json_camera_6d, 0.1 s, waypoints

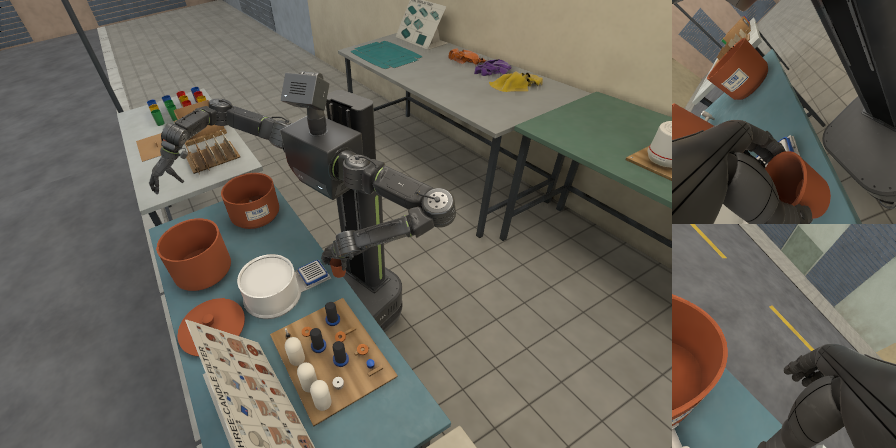R -635 -144 1512, 11 74 67, -83 44 -34, 81, tips 12 -11 103, 18 88 104, 3 90 105, -11 91 102, -23 86 87. L 8 139 1406, 12 74 66, 62 47 -63, 46, tips 13 -11 104, 18 -69 105, 3 -70 105, -10 -64 102, -23 -65 92. Base. Camera 1858, -11 -74 -66
{"right": {"position": [-0.635, -0.144, 1.512], "rotation": [0.544, 0.514, -0.663, -0.831, 0.437, -0.344], "gripper": 0.081, "thumb": [0.012, -0.011, 0.103], "index": [0.018, 0.088, 0.104], "middle": [0.003, 0.090, 0.105], "ring": [-0.011, 0.091, 0.102], "little": [-0.023, 0.086, 0.087]}, "left": {"position": [0.008, 0.139, 1.406], "rotation": [0.779, -0.480, 0.403, 0.616, 0.468, -0.634], "gripper": 0.046, "thumb": [0.013, -0.011, 0.104], "index": [0.018, -0.069, 0.105], "middle": [0.003, -0.070, 0.105], "ring": [-0.010, -0.064, 0.102], "little": [-0.023, -0.065, 0.092]}, "base": [0.000, 0.000, 0.000]}

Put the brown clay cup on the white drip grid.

{"right": {"position": [-0.634, -0.144, 1.512], "rotation": [0.553, 0.507, -0.661, -0.826, 0.441, -0.352], "gripper": 0.081, "thumb": [0.012, -0.011, 0.103], "index": [0.018, 0.089, 0.104], "middle": [0.003, 0.090, 0.105], "ring": [-0.011, 0.091, 0.102], "little": [-0.024, 0.088, 0.086]}, "left": {"position": [-0.087, 0.118, 1.439], "rotation": [0.932, -0.309, 0.191, 0.347, 0.600, -0.721], "gripper": 0.032, "thumb": [0.013, -0.026, 0.102], "index": [0.018, -0.061, 0.105], "middle": [0.003, -0.063, 0.104], "ring": [-0.010, -0.063, 0.102], "little": [-0.023, -0.065, 0.092]}, "base": [0.000, 0.000, 0.000]}
